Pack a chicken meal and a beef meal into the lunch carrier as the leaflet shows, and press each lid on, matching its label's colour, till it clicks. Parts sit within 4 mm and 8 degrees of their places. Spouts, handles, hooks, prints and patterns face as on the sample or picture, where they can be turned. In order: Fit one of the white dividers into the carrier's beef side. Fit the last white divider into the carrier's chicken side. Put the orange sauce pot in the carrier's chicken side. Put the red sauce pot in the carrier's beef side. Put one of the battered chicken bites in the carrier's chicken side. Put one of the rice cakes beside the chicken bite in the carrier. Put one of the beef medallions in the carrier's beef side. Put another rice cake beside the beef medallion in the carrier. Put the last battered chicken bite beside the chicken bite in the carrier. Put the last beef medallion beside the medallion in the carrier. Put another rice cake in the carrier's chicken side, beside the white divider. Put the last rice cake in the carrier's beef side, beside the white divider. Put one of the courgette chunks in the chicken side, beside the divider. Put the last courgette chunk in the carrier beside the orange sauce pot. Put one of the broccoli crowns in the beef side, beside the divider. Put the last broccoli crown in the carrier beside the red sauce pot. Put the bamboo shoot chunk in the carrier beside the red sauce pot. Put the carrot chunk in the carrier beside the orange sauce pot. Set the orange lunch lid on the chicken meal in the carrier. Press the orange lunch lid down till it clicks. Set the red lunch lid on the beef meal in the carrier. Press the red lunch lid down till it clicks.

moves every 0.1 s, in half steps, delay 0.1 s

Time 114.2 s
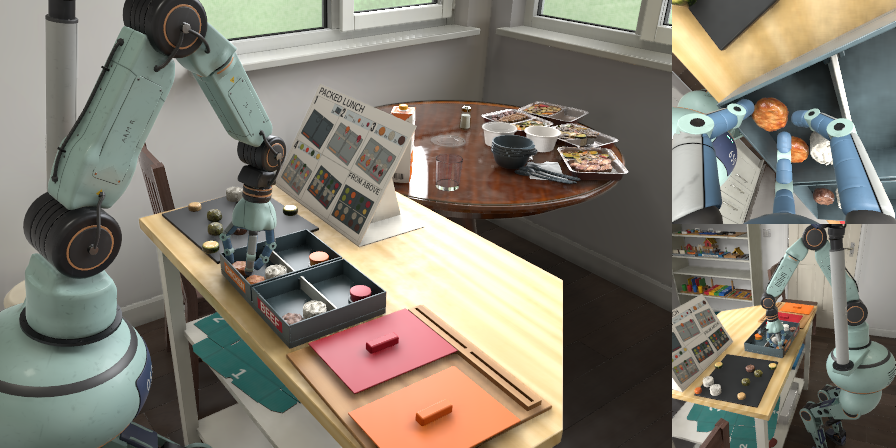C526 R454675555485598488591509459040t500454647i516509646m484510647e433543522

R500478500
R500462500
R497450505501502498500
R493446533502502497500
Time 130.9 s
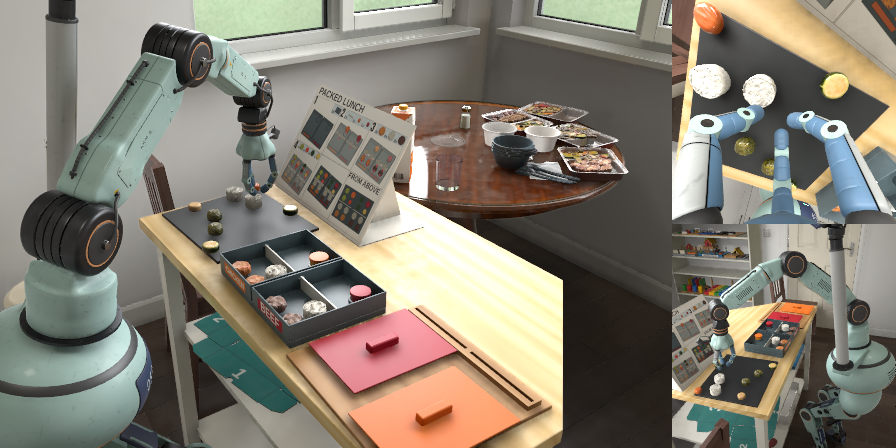C526 R450667636500600502552502415026t500466646i511506646m486505648e427566559

R494508513
hold
R500500500500500500500
hold
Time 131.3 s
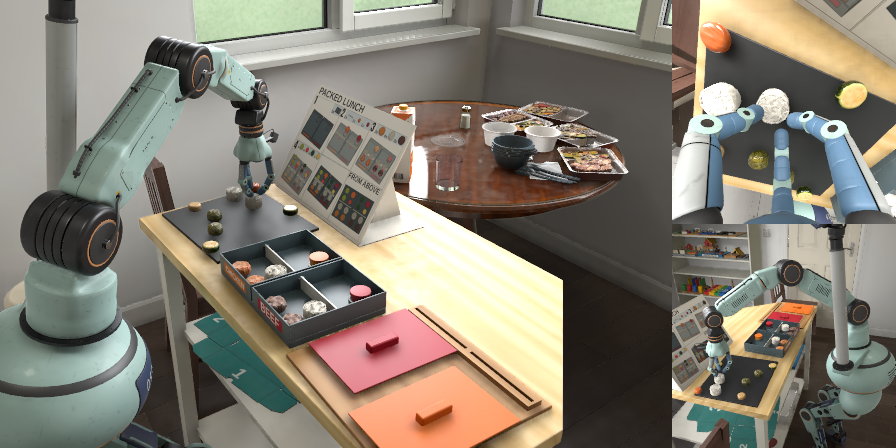C526 R448670641500600500548500412026t500466646i511506646m486505648e426572564

Rt500493500i504502500m497504499
Rt500488501i507504500m496506499
hold
Rt500494500
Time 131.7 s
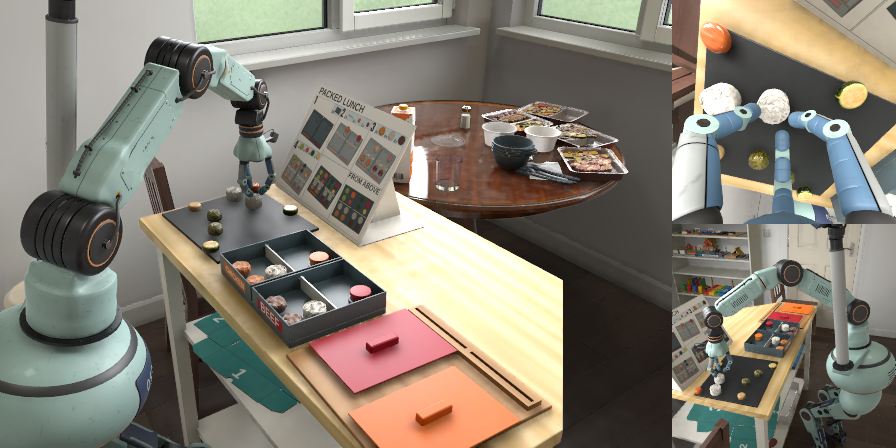C526 R448670641500600500547500412034t500459646i514508646m484507647e426572564

hold
hold
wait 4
R500516500
R501530503
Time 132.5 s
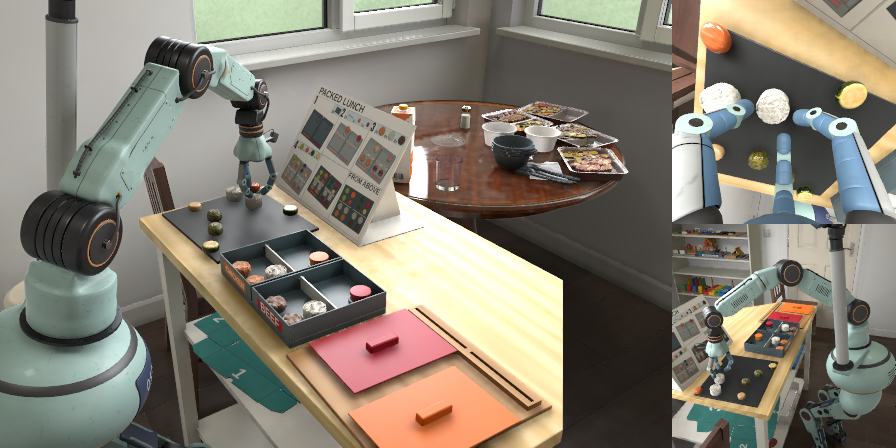C526 R448670641500600500547500412043t500453646i518510646m482510647e426572564

R501532503
R500526500
R500518500
R500512500
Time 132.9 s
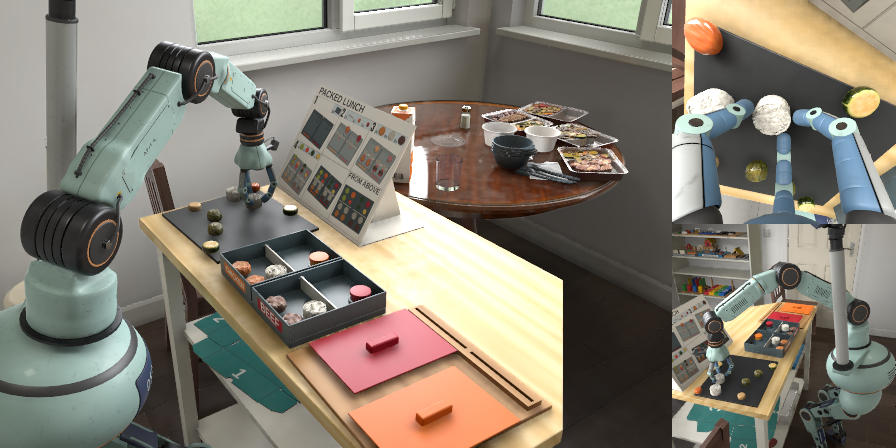C526 R448676641500600500548500412043t500453646i518510646m482510647e427575566

hold
hold
hold
Rt500506500i497499500m502499500
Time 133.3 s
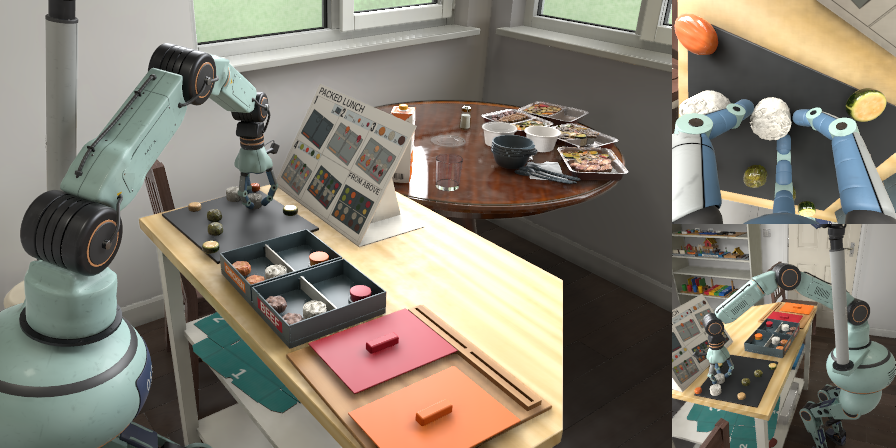C526 R448677641500600500548500412043t500453646i518510646m482510647e427576566

hold
Rt500506500m502499500
Rt500506500i498498500m502499500
hold
Ri498497500m502498500
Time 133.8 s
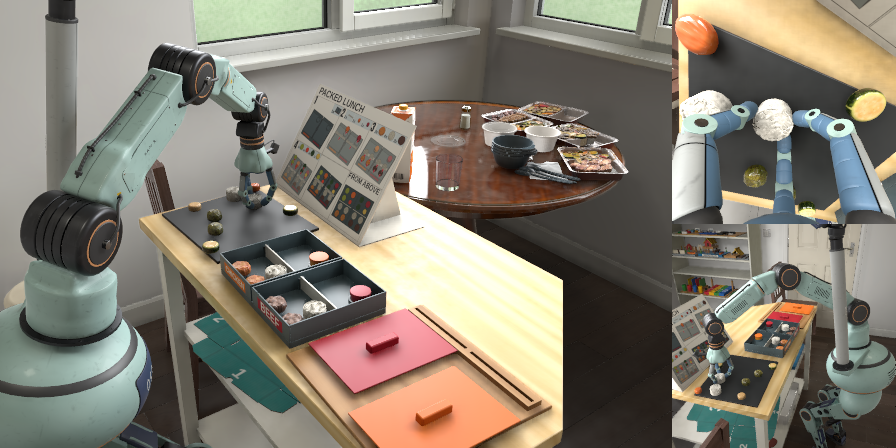C526 R448677641500600500548500412038t500459647i516510647m483511647e427576566

Ri499497500
Ri499496500m502497500
Ri499496500
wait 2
R500486500
R500468500
R502446494502502501500
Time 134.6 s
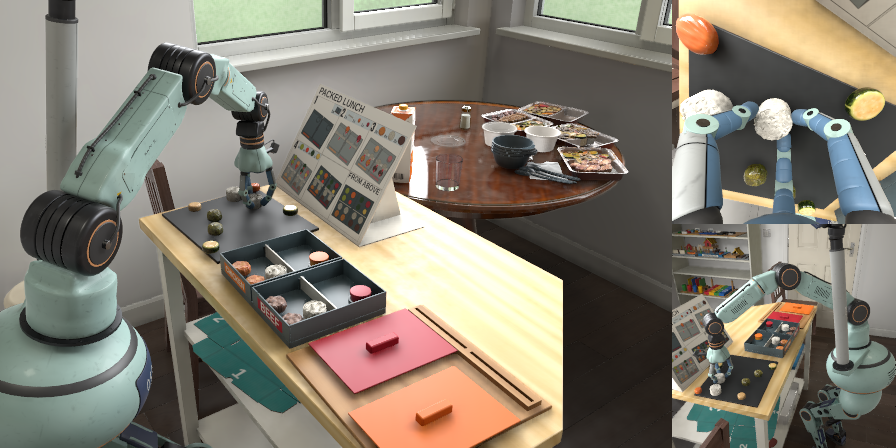C526 R448676641500600500547500412037t500459647i517509648m483509648e427575566

R502430482504502500500
R508430448506504499500
R514444412506504499500
R518470390506504499500
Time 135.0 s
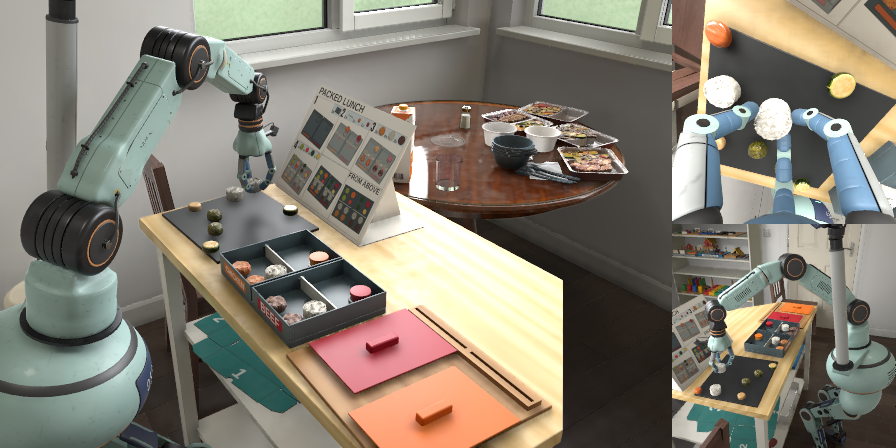C526 R449663636500600503546502411036t500460647i517508648m484509648e426564558

R518490383506506499500
R518498380507506500500
R516500379507506500500
R517500378507506500500
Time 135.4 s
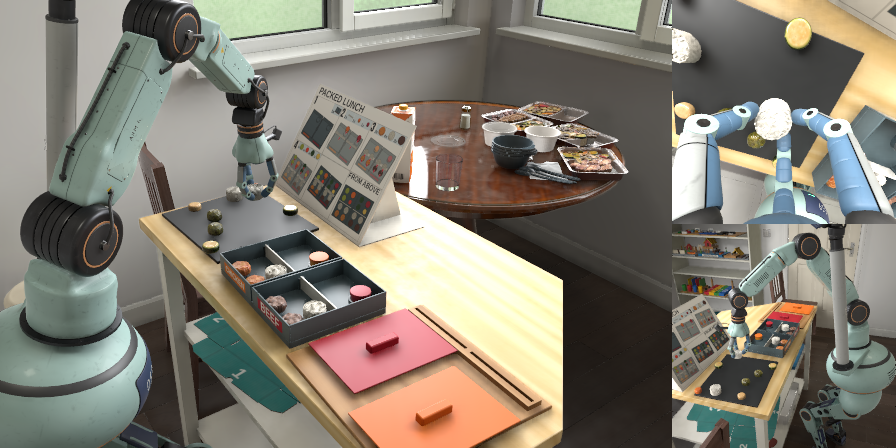C526 R452659611501600509542507410036t500460647i517508648m484509648e426548538

R519500379507506500500
R519500379506506499500
R518502380506506499500
R515506384506504499500
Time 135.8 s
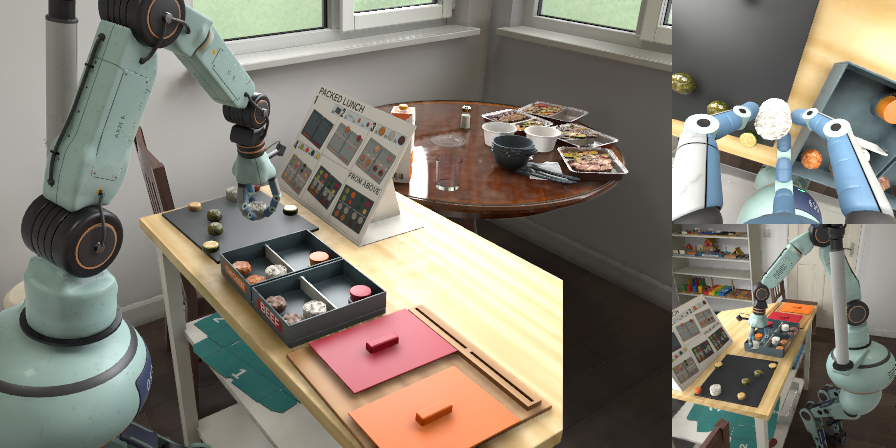C526 R456659585502599515538513409036t500460647i517508648m484509648e424538519

R516510391506504499500
R513520418504504500500
R509530449503504499500
R505522477
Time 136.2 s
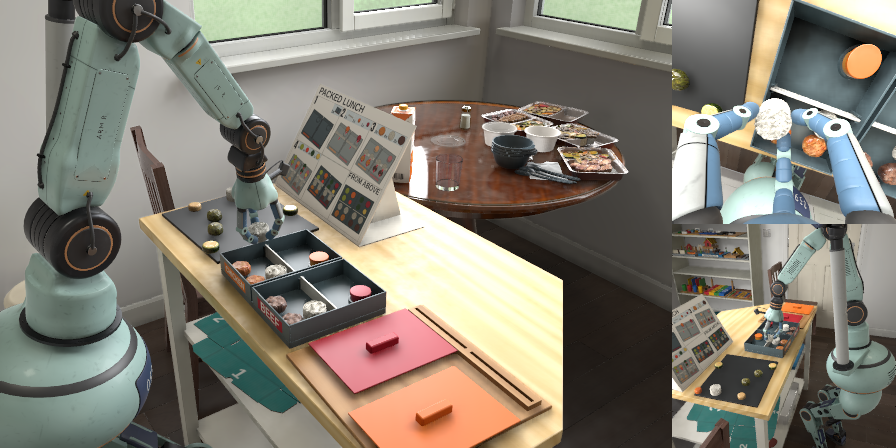C526 R459661562503598521535518408035t500460647i517508648m484509648e420534507

hold
hold
R500500500
R500504500
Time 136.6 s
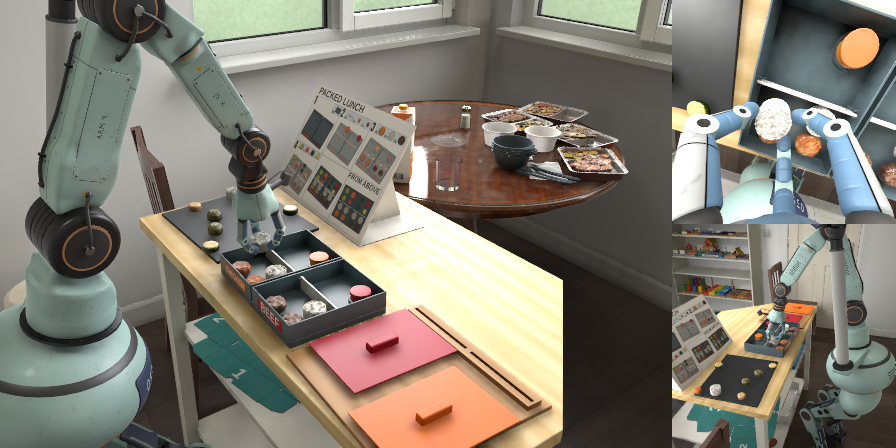C526 R460664559504598521535518408035t500460647i517508648m484509648e421534507

R500518500500498500500
R499532497501496498500
R501536498
R500534500
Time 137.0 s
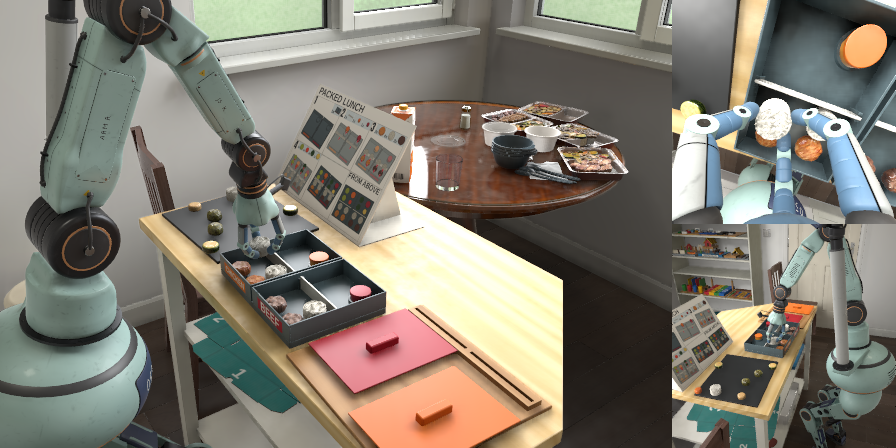C526 R460668559504598521536518409035t500460647i517508648m484509648e424535509

R500526500
R498520499
R500512500
R500506500
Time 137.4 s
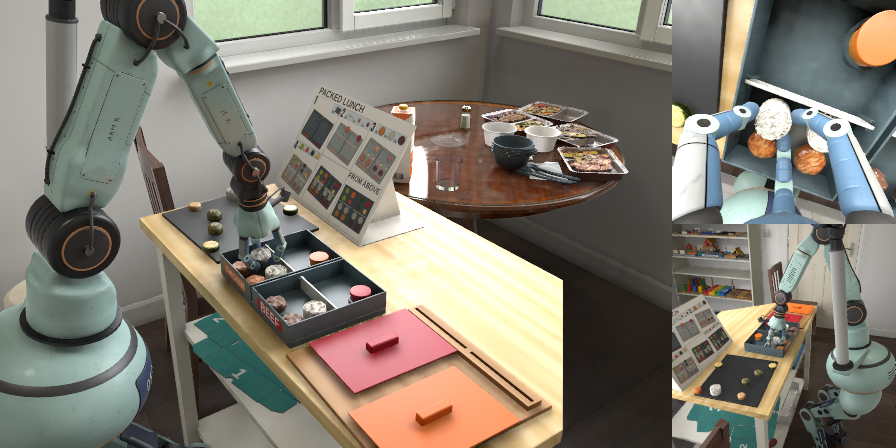C526 R460674559504598521536518409035t500460647i517508648m484509648e428538512

R500502500
hold
hold
Rt500493500i503502500m497502500
hold
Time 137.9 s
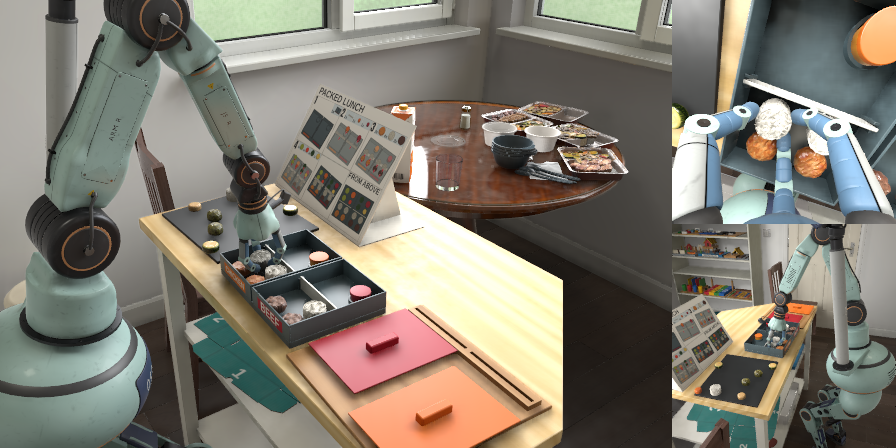C526 R460675559504598521536518409036t500460647i517508648m484509648e429538513

Rt500493500
Rt500498500
Rt500501499i501502499m499501499
Ri501502499m499501499
hold
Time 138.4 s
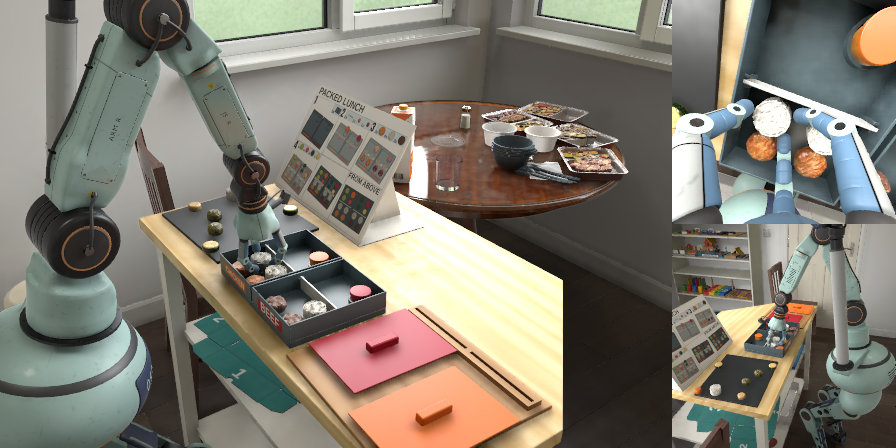C526 R460675559504598521536518409044t500454647i519511648m481511647e428538513

Rt500501500i500500499
hold
hold
R500492500
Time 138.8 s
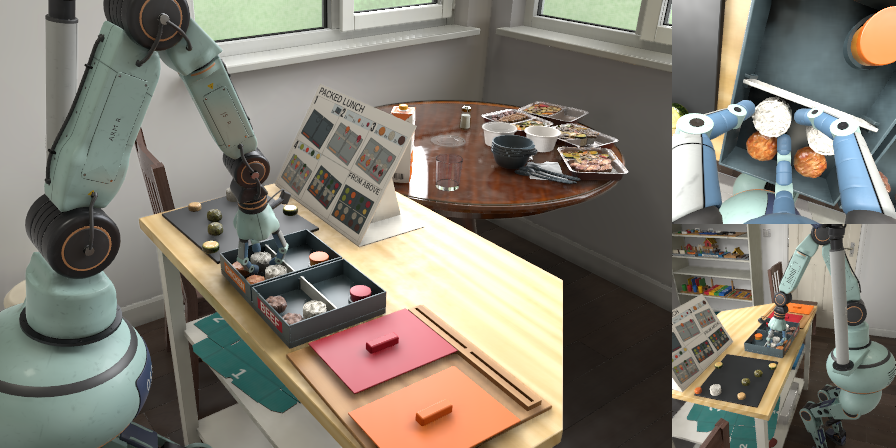C526 R460675559504598521536518409044t500455646i520511647m480512647e428538513

R500480500
R500464500
R498454506
R490446530499500502500
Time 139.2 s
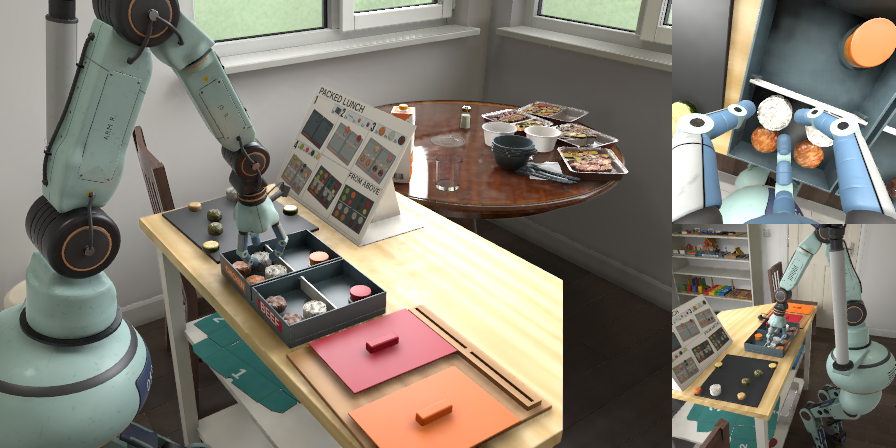C526 R460669559504598521536518409044t500455646i519511647m480512647e425536510

R484448558496500502500
R475468586494500501500
R470490605494500501500
R469500611496500502500
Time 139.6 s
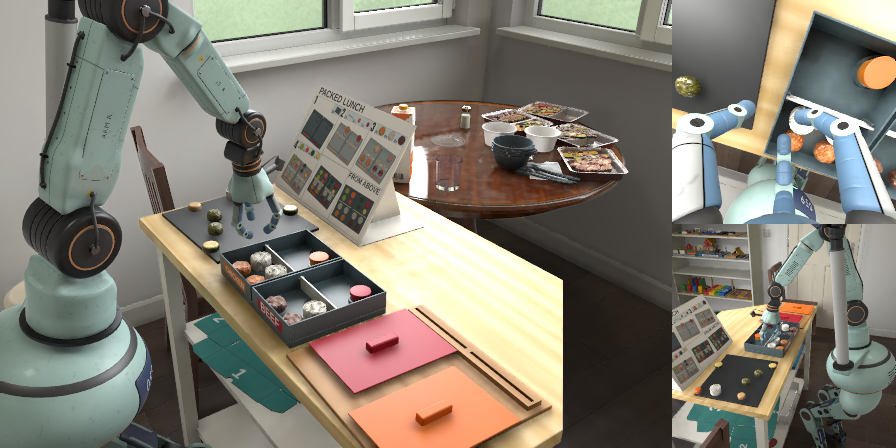C526 R456660573504598518536516408044t500455646i519511647m480512647e421535510

R468500613495502504500
R468500613493502503500
R469500611494500501500
R469500611494500501500
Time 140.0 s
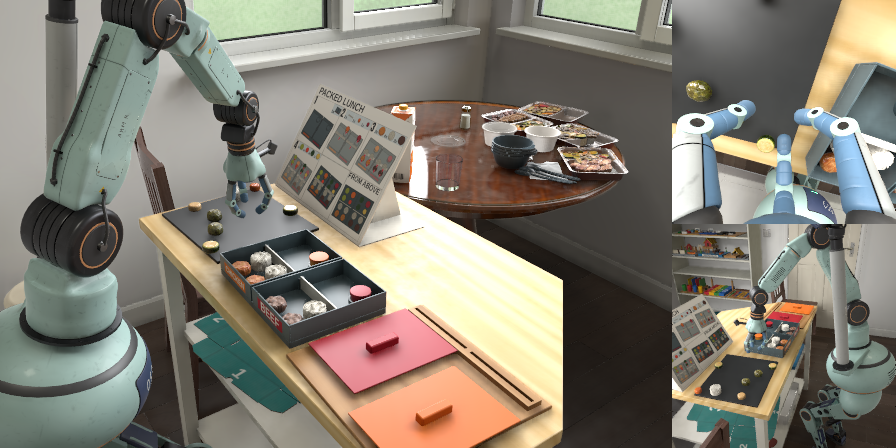C526 R449660598503599513535511407044t500455646i519511647m480512647e424540526

R469500611493500503500
R468500613493500503500
R469500611494500501500
R469504611494500501500
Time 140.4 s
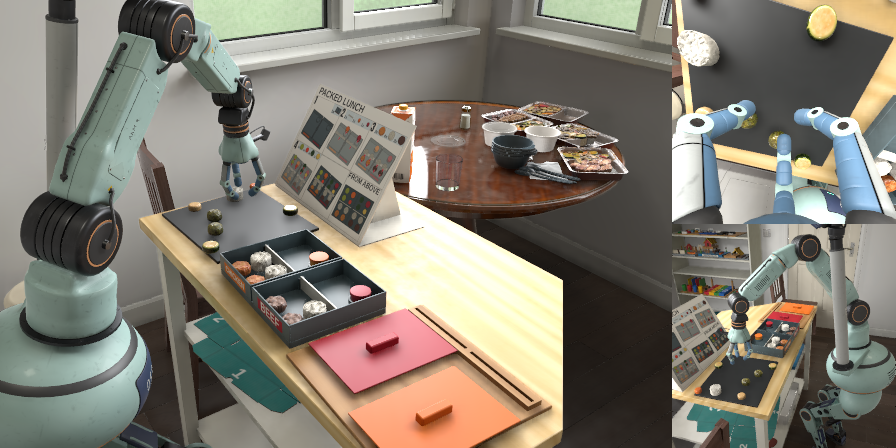C526 R442660622501600507535506407044t500455646i519511647m480512647e423550544

R469508611496500502500
R470518605496500502500
R473528597497500501500
R482538569497500501500
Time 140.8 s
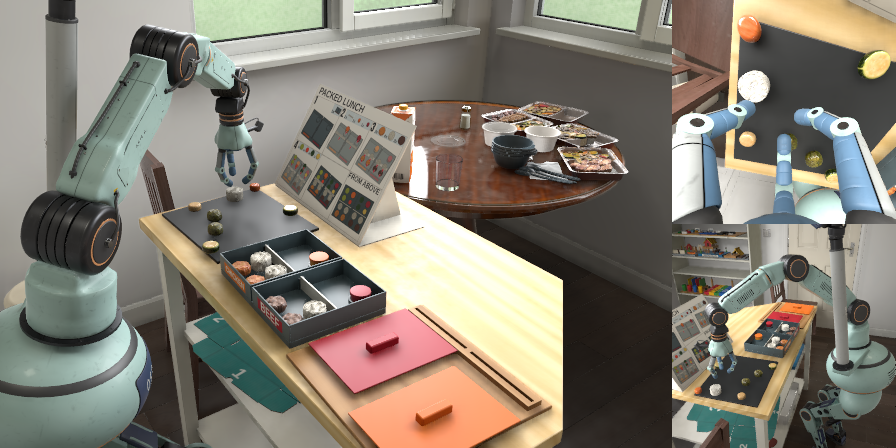C526 R435663645500600501535501406044t500455646i519511647m480512647e420566563

R489540538497500501500
R497524515
hold
hold
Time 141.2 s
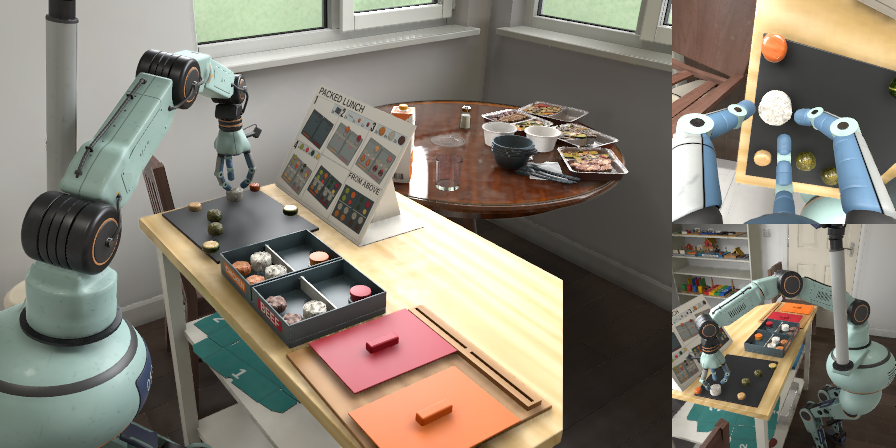C526 R433670653500600499535500406044t500455646i519511647m480512647e418580572

hold
hold
R500514500
R501528498
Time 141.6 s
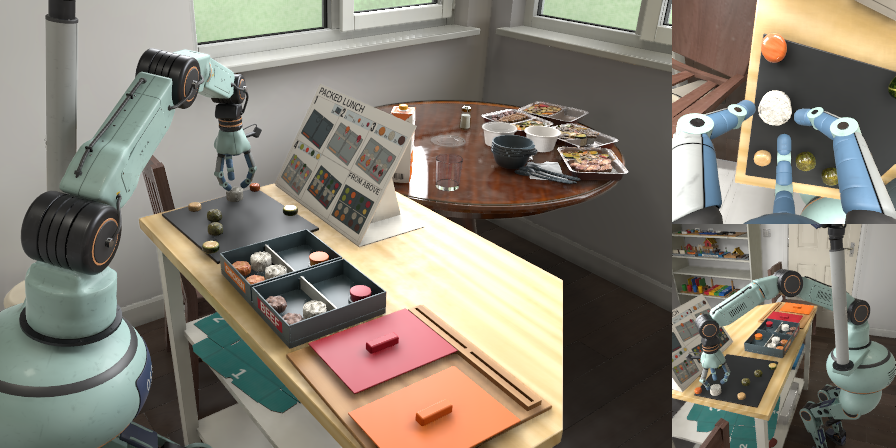C526 R433670653500600500535500406044t500455646i519511647m480512647e418579572

R503532499
R502528501
R500520500
R498510499
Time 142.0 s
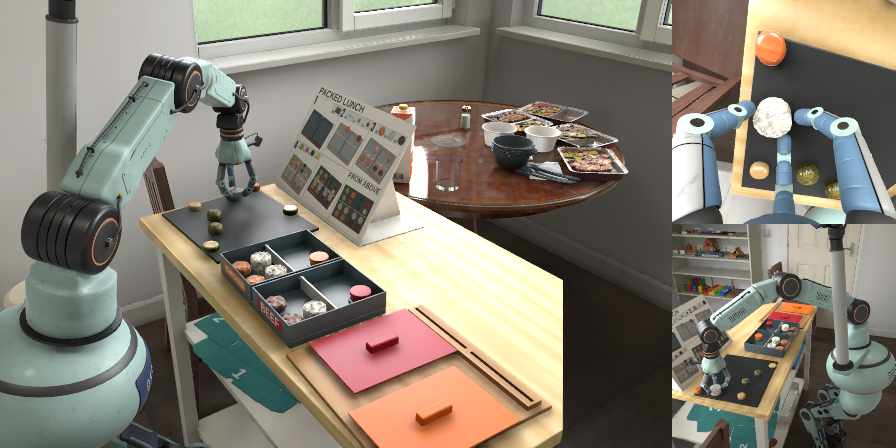C526 R434676653500600500535500406044t500455646i519511647m480512647e419582573

hold
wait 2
Rt500505500i498499500m502498500
hold
Rt500505500i498499500m502499500
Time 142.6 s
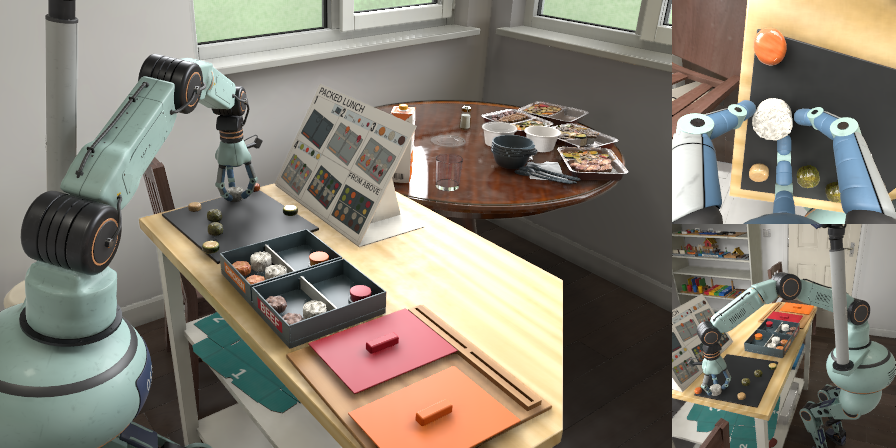C526 R433677653500600500535500406043t500456646i519511647m481511647e419582573

Rt500505500i498499500m502499500
Rt500504501
Rm502498500
Ri498498500
R500502500m502497500
Rm502496500
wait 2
R500488500
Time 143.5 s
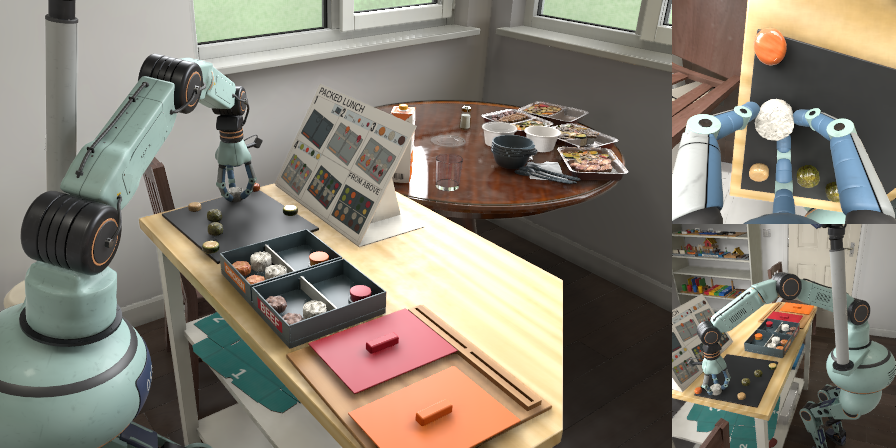C526 R433677653500600500535500406038t500460648i518510648m482510649e419582573

R500470500
R503444495
R507428481502502501500
R518432450
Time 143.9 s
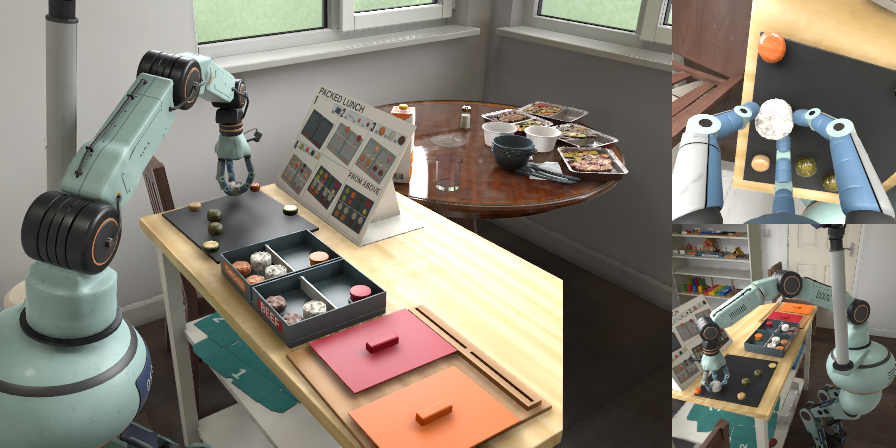C526 R434671652500600500535500406038t500460648i517510648m482510649e419579571

R532448418503502499500
R539470399504504500500
R543488390503504502500
R542498387503504502500
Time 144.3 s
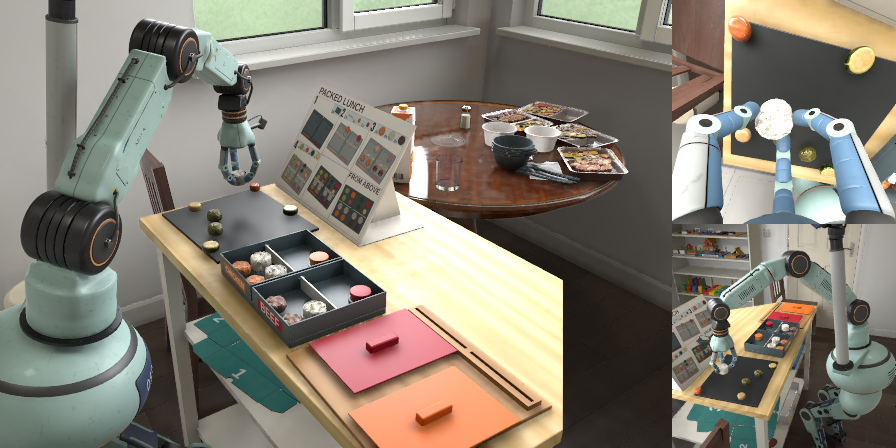C526 R440659636500600503533503406038t500460648i517510648m482509649e422561557

R542500387503504502500
R542500387503504502500i496498499m505498498
R542500387502504501500m507499498
R542500387502504501500i496498499
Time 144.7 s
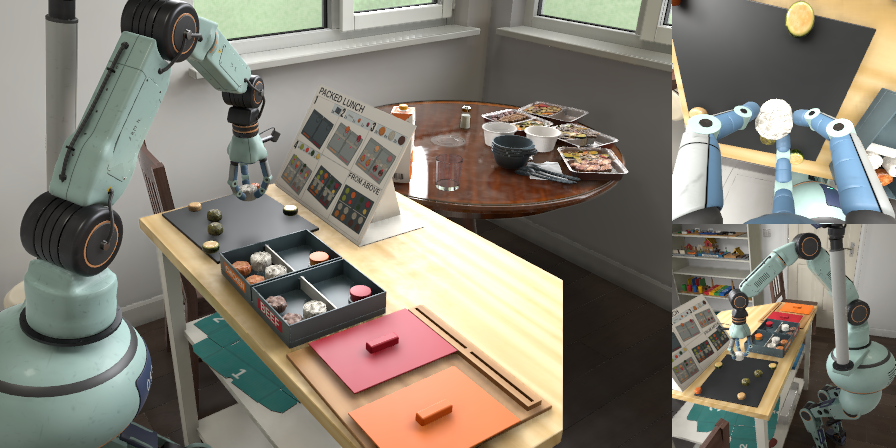C526 R449659612498600507530507405037t500460648i517510648m482509649e426548539

R542500387503504502500i495498499m506499498
R542500387503504502500i495497498m506497498
R542500387503504502500m505496498
R541500388503504502500
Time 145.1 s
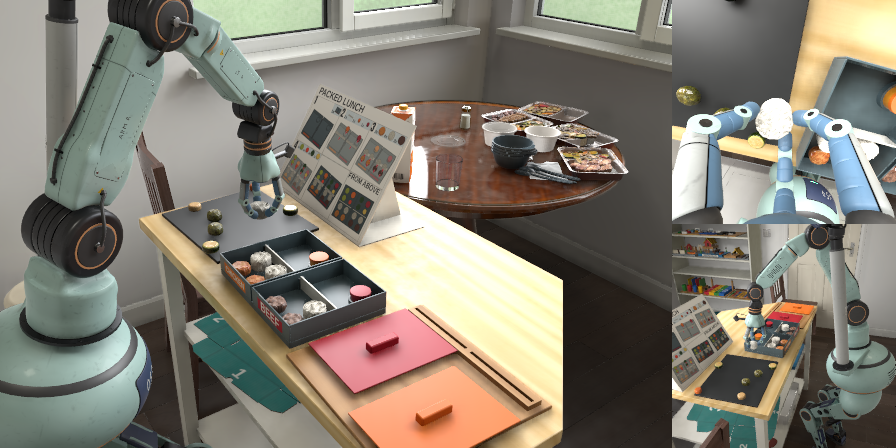C526 R458659587497599511527511404035t500460648i516509648m485510648e427540523

R544500388502504501500
R544500388502504501500
R541502388502504501500
R542502387502504501500
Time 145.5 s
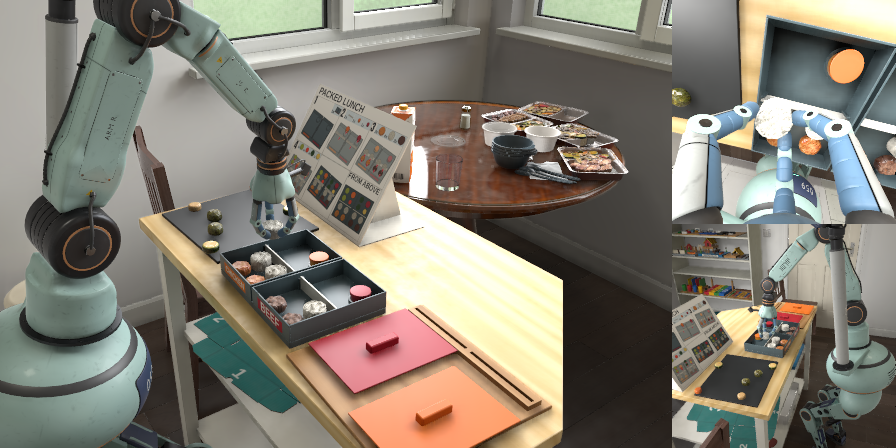C526 R467659562495599514524515404034t500460648i516509647m485509648e425536510

R542500387502504501500
R543504390502502501500
R540510397502502501500
R531522422
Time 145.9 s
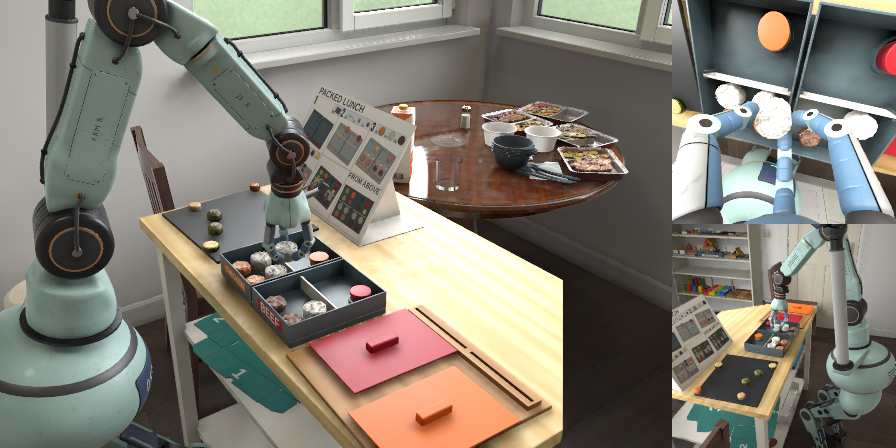C526 R476659538495598518521518404034t500460648i515509647m486509648e425535502

R520530451499502502500
R510522478
hold
hold
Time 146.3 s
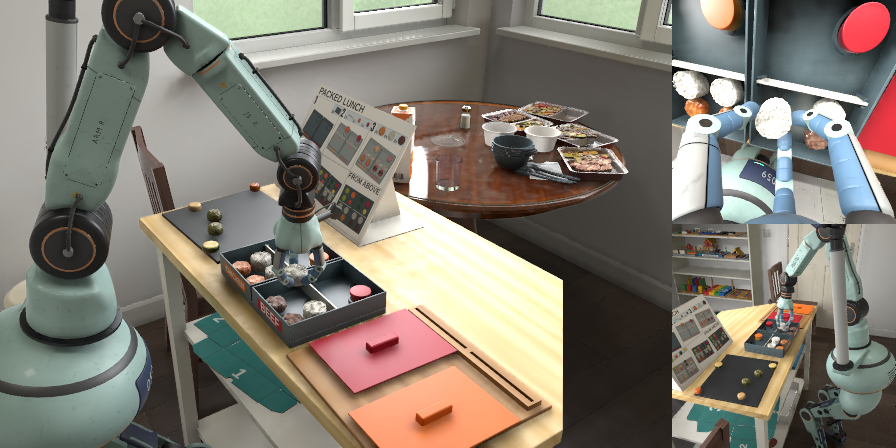C526 R481664526494598519519519404034t500460648i515509647m486509648e430536501

hold
hold
hold
R502500501495502504500
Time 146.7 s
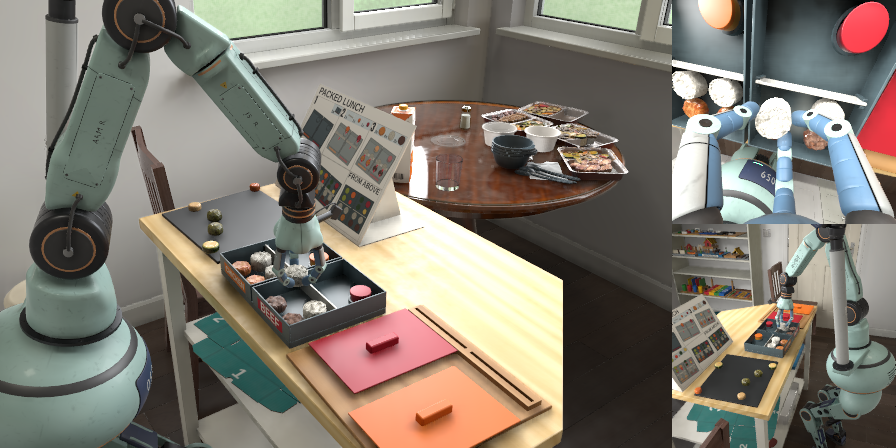C526 R481664526494598518519519404034t500460648i515509647m486509648e430536501

R503500502489504510500
R503500502485504512500
R503500502484504511500
R502500501484506511500
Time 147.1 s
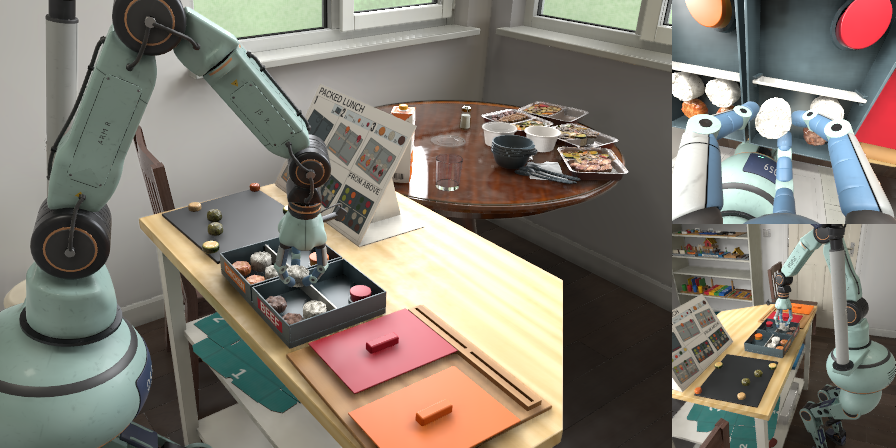C526 R481664526488599510516512402034t500460648i515509647m486509648e432538502

R501504503485506512500
R501516503
R502530501496500502500
R500534500
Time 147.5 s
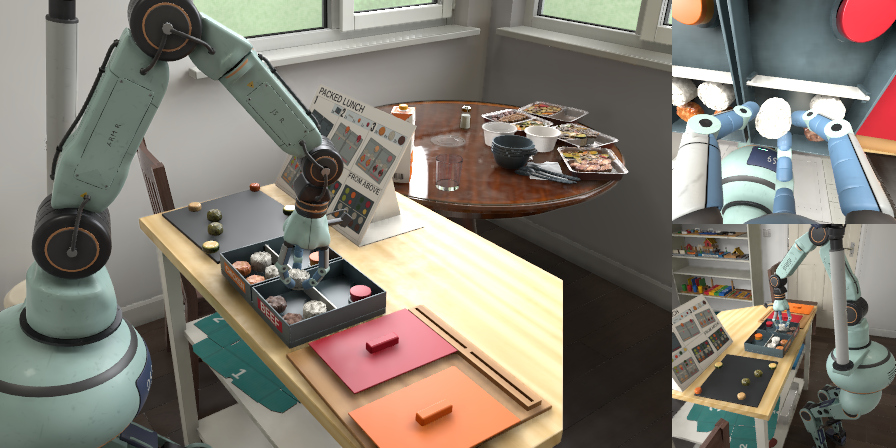C526 R481666526482598502512504401034t500460648i515509647m486509648e437540505

R500532500
R500526500
R500518500
R500510500
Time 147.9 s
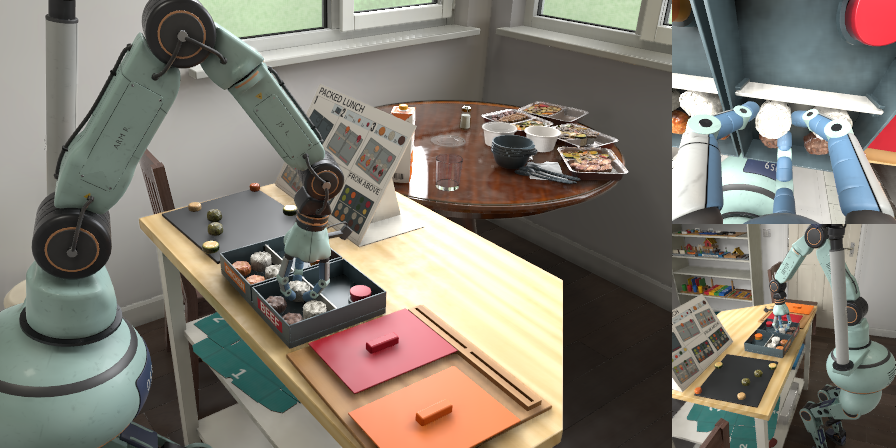C526 R482673526481598501513503401034t500460648i515509647m486509648e441543507

R500506500
hold
R500502500
hold
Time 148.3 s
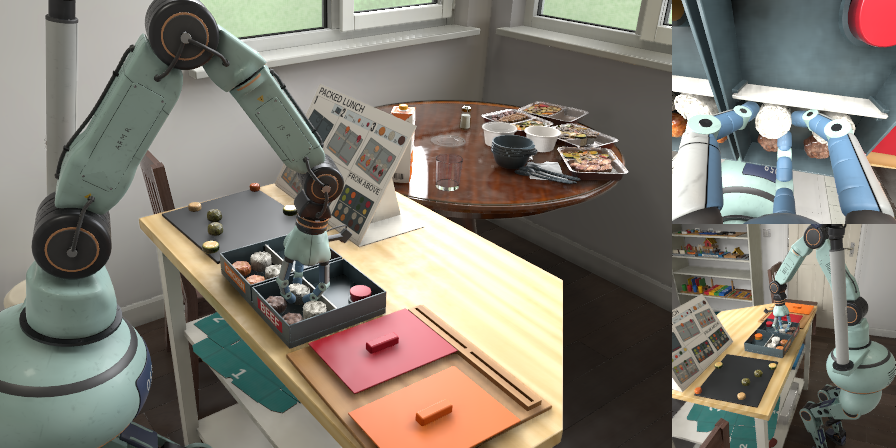C526 R481674526482598501513503401034t500460648i515509647m486509648e442544507

hold
Rt500494500i502501500m498501500
hold
Rt500493500
Rt500497500i502501500m498501500
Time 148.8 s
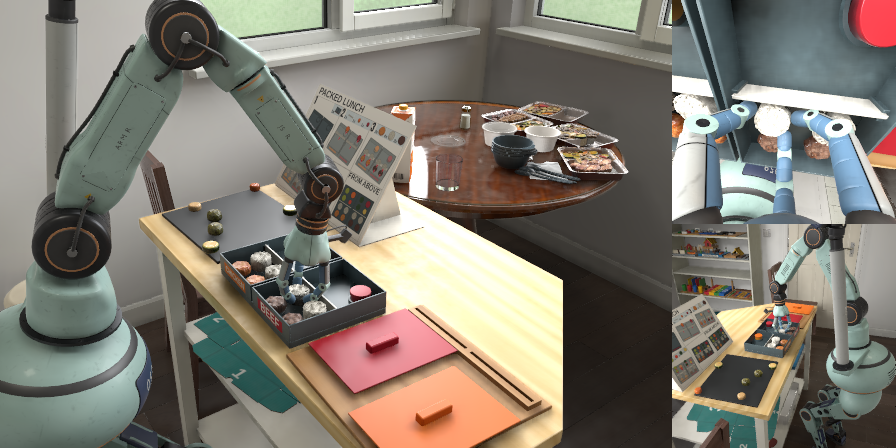C526 R481674526482598501513503401038t500456648i516509647m485510648e442544507

Rt500501499m497501500
Rt500503499
Rt500503499m498500499
hold
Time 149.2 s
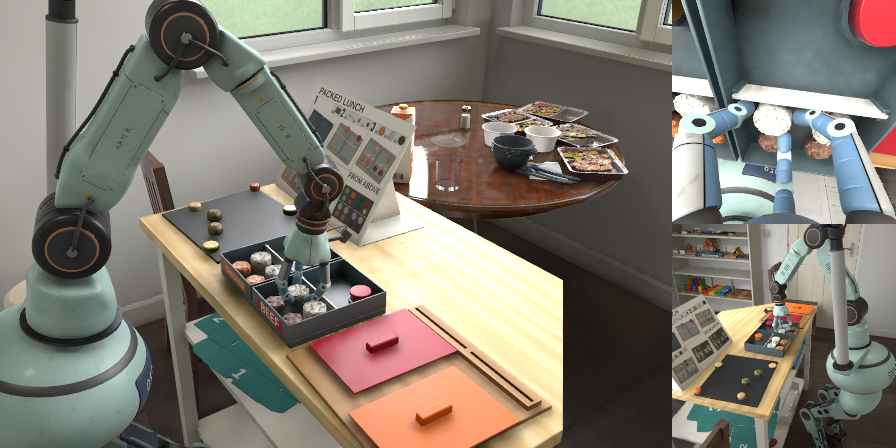C526 R481674526482598501513503401042t500455647i518510647m482511648e442544507

Rm500500499
Rt500501500
hold
Ri500500499
R500496500
R500484500
R499466502
R491444511501496498500
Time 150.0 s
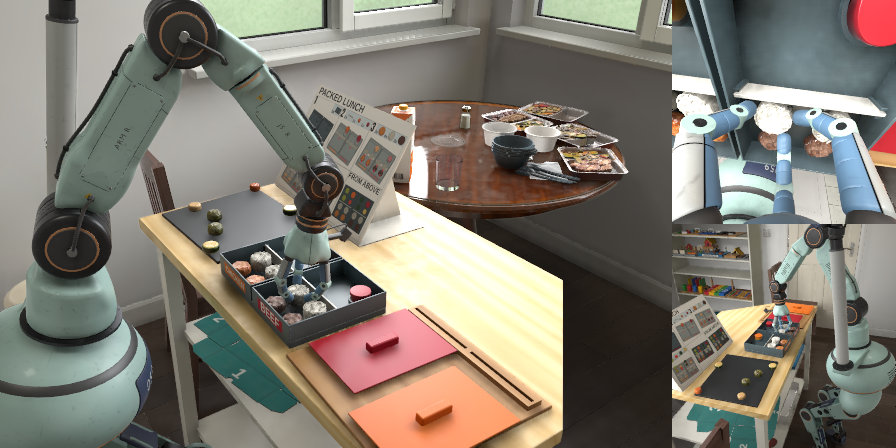C526 R481673526482598501513503401040t500457647i518510646m482510647e441543507

R478432524502492497500
R449452553502490497500
R426480581502486494500
R415494595502484494500
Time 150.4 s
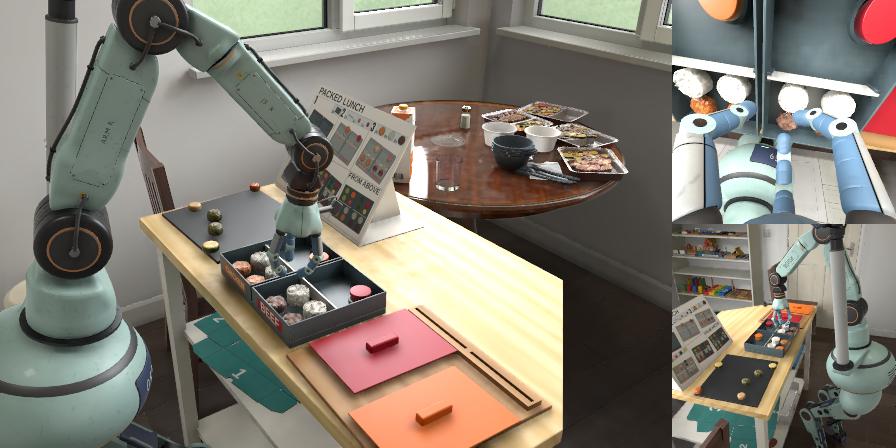C526 R476661532484599501518504402040t500457647i518510646m482510647e430537505

R412498596503482492500
R412500596503480492500
R410502595504480493500
R412504596504480493500
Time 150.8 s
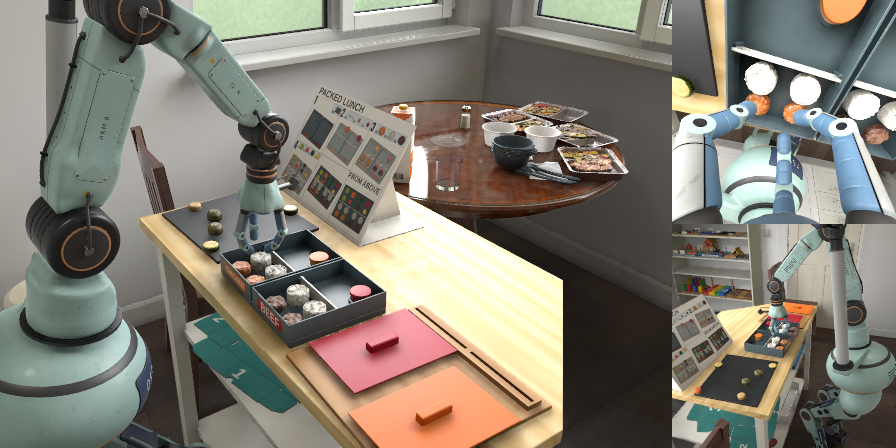C526 R457660552491600500531503405040t500457647i518510646m482510647e422535508

R412506596502482494500
R413516594502482494500
R420526587502484494500
R443538563502486497500
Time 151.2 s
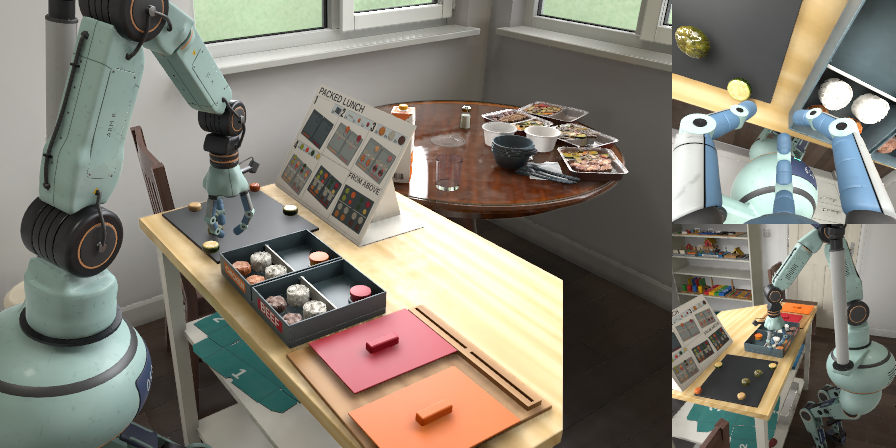C526 R439662573497600500545501411040t500457647i518510646m482510647e420536517

R463546538502488497500
R485532516
hold
hold
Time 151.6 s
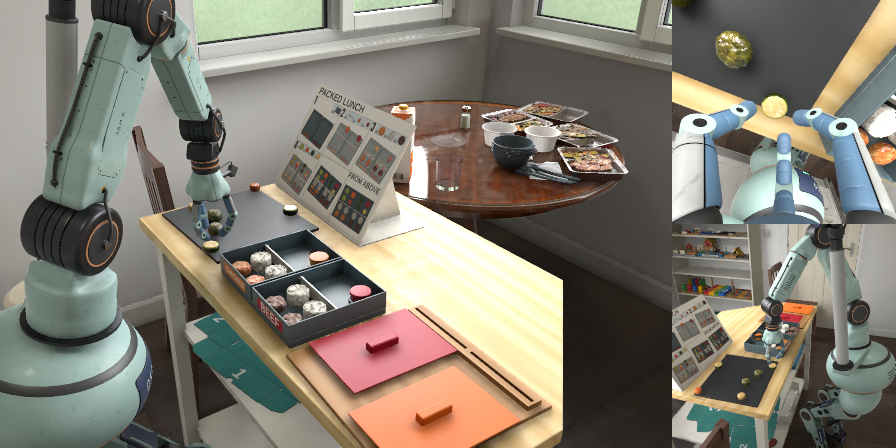C526 R430669582500600500552500415040t500457647i518510646m482510647e420540527

hold
R500518500
R498534499
R498536499
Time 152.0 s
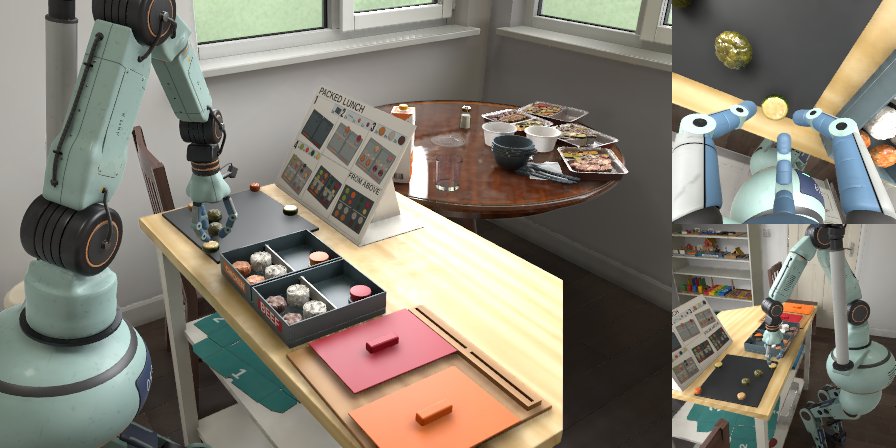C526 R430671582500600501552500415040t500457647i518510646m482510647e420540528

R500530500
R501520498
R503514495
hold
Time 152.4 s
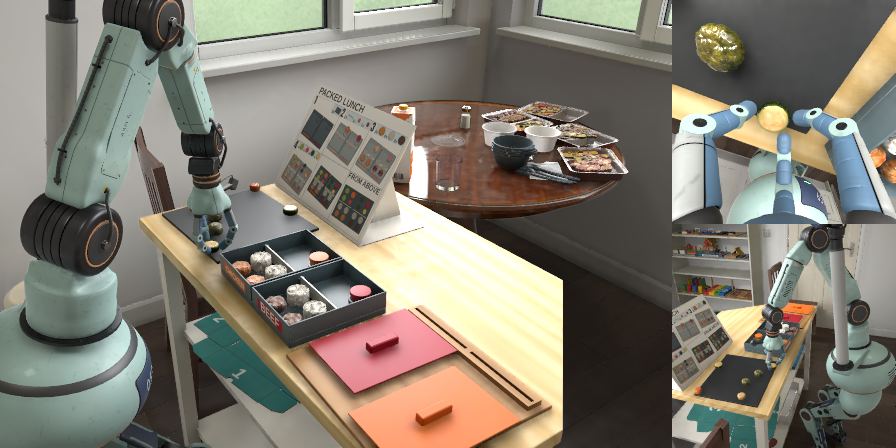C526 R430677582500600500552500415040t500457647i518510646m482510647e422543533

hold
hold
Ri496498501m504498501
hold
hold
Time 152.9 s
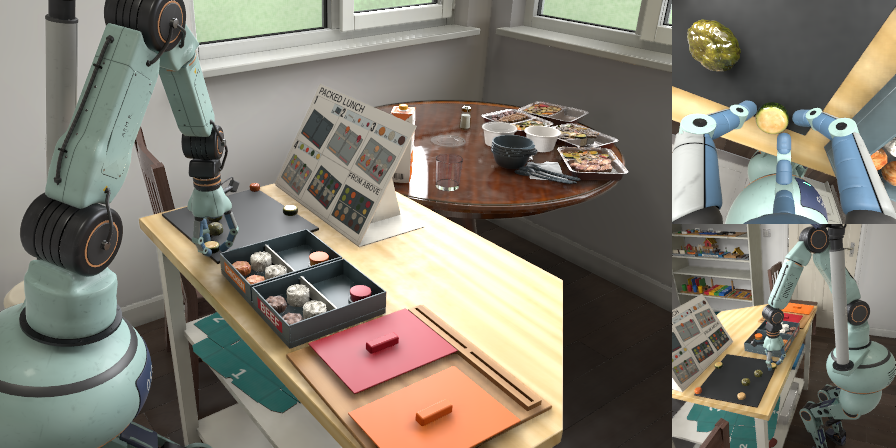C526 R430678581500600500552500415040t500457647i517510647m483510647e422543533

Ri496498500m504497500
Ri496498500m505497499
Ri495497500m505497499
Ri495497499m505497499
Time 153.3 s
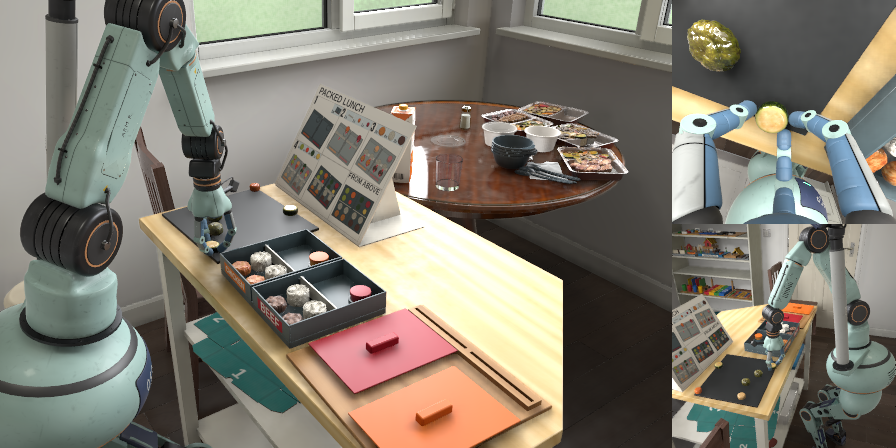C526 R430678581500600500552500415033t500456647i513508648m487508648e422543533

Rt500502499i494496498m505496498
Rt500503499i493496497m506496498
Rt500504499i493495497m507495497
Rt500506499i493495496m507495496
